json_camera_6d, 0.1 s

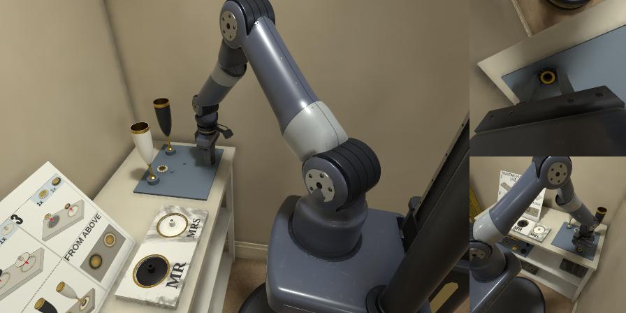R -90 10 1014, 1 80 60, -26 58 -77, 37. Base. Camera 638, -2 -80 -60
{"arm": {"position": [-0.090, 0.010, 1.014], "rotation": [0.964, 0.149, -0.219, -0.264, 0.583, -0.768], "gripper": 0.037}, "base": [0.000, 0.000, 0.000]}

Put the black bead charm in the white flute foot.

{"arm": {"position": [-0.094, 0.003, 0.992], "rotation": [0.964, 0.149, -0.219, -0.264, 0.583, -0.768], "gripper": 0.000}, "base": [0.000, 0.000, 0.000]}
